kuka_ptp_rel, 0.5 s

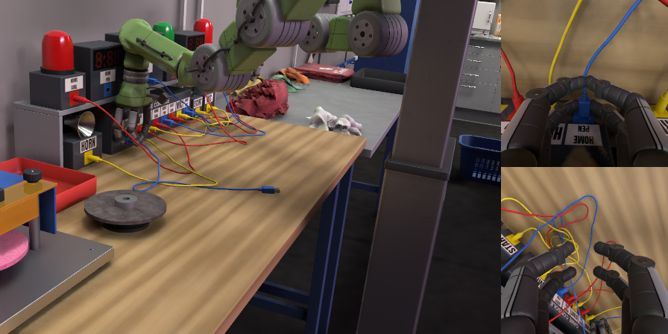R joints 30 -18 89 43 116 153 -63, 436 -401 181, -1 0 -100, -86 50 1, 24, tips 19 -20 147, 18 20 147, -18 19 146, -18 -20 146. L joints -25 39 -1 62 138 120 76, 580 -37 42, 4 0 -100, -3 100 0, 0, tips 19 6 144, 18 -5 143, -18 -12 146, -18 13 146. Torso joints 774. Base. Camera -164 1144 461, 32 -89 -32, -93 -36 9

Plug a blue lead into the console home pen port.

R: PTP_REL {A1 0.22, A2 -0.98, A3 0.76, A4 0.44, A5 -0.06, A6 0.17, A7 -0.33}
R: GRIP(23.9)
L: PTP_REL {A1 -0.84, A2 -3.93, A3 1.63, A4 4.51, A5 -1.92, A6 3.16, A7 -1.04}
SET_base({forward 0.5, left 0.0, turn_left 0.01})
